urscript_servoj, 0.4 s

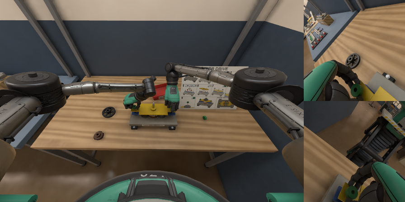R joints 82 16 -102 53 113 -103 -143, 462 -124 132, 0 -1 -100, -100 0 0, 23, tips 15 26 124, 24 64 126, 6 64 126, -9 40 65, -21 39 59. L joints 80 22 -101 92 56 -105 142, 464 106 129, 0 1 -100, -36 -93 -1, 23, tips 15 -28 125, 24 -67 126, 6 -64 126, -10 -40 66, -21 -39 60. Torso joints 369. Base. Head 0 47. Camera 90 0 605, 66 0 -75, 0 -100 0
servoj([1.4312, 0.2868, -1.7729, 0.9303, 1.9758, -1.8063, -2.4920]) # right
rq_move(194) # right
set_thumb([0.015, 0.026, 0.124]) # right
set_index([0.024, 0.064, 0.126]) # right
set_middle([0.006, 0.064, 0.126]) # right
set_ring([-0.009, 0.040, 0.065]) # right
set_little([-0.021, 0.039, 0.059]) # right
servoj([1.4001, 0.3886, -1.7655, 1.6140, 0.9780, -1.8354, 2.4701]) # left
rq_move(195) # left
set_thumb([0.015, -0.028, 0.125]) # left
set_index([0.024, -0.067, 0.126]) # left
set_middle([0.006, -0.064, 0.126]) # left
set_ring([-0.010, -0.040, 0.066]) # left
set_little([-0.021, -0.039, 0.060]) # left
set_torso([0.369])
set_base([0.000, 0.000, 0.0000])
set_head([0.0005, 0.8212])

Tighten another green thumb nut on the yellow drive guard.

servoj([1.4316, 0.2891, -1.7726, 0.9340, 1.9755, -1.8048, -2.4904]) # right
rq_move(241) # right
set_thumb([0.017, 0.046, 0.119]) # right
set_index([0.023, 0.056, 0.123]) # right
set_middle([0.005, 0.055, 0.122]) # right
set_ring([-0.010, 0.040, 0.062]) # right
set_little([-0.020, 0.039, 0.056]) # right
servoj([1.3999, 0.3884, -1.7656, 1.6157, 0.9782, -1.8360, 2.4715]) # left
rq_move(239) # left
set_thumb([0.016, -0.041, 0.121]) # left
set_index([0.023, -0.057, 0.124]) # left
set_middle([0.006, -0.059, 0.123]) # left
set_ring([-0.010, -0.040, 0.063]) # left
set_little([-0.020, -0.040, 0.057]) # left
set_base([0.000, 0.000, -0.0003])
set_head([0.0006, 0.8188])
